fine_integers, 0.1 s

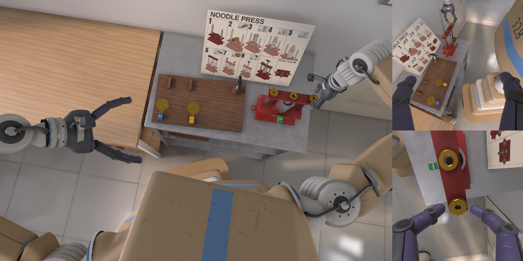R 315 -526 1027, 0 0 -100, 80 -60 0, 38, tips 0 -28 146, 0 27 146. L 289 96 1330, -3 -77 -64, -100 5 -1, 126, tips 0 75 146, 0 -74 147. Base. Camera 134 -27 1921, 19 -4 -98, -25 -97 0
31459,-52584,102732,28073,14063,54,3821,0,-2754,14558,0,2727,14640,28915,9565,133031,16522,-17434,7852,12610,0,7457,14601,0,-7409,14652,0,0,0

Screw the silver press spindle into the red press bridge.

33052,-50525,105756,26754,16465,56,4142,0,-2919,14557,0,2891,14639,28864,9563,133048,16514,-17426,7869,12610,0,7458,14600,0,-7410,14652,0,-5,-2
